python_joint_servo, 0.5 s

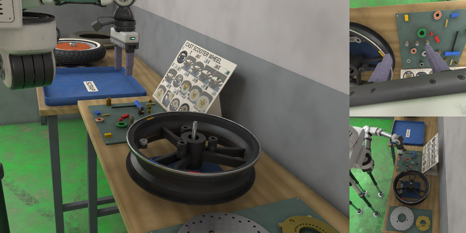R joints -105 106 73 127 67 93 145, 522 220 240, 0 -1 -100, -18 98 0, 70. Torso joints 649. Base. Camera 249 -801 541, 38 83 -40, 92 -38 8
arm.servo_j([-1.837, 1.850, 1.282, 2.211, 1.169, 1.627, 2.537])
arm.gripper.move(0.070)
torso.move(0.649)
base.move(0.000, 0.000, 0.000)

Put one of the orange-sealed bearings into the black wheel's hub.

arm.servo_j([-1.656, 1.763, 1.565, 2.100, 1.402, 1.477, 2.336])
arm.gripper.move(0.044)
